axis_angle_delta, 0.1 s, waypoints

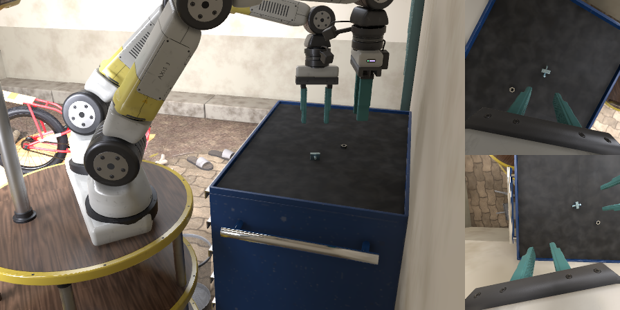R 598 -355 197, 0 0 -100, 50 87 0, 34. L 636 -129 98, -8 -14 -99, -87 50 0, 50. Camera -84 -1138 568, 38 82 -43, 90 -43 -3

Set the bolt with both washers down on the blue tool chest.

done
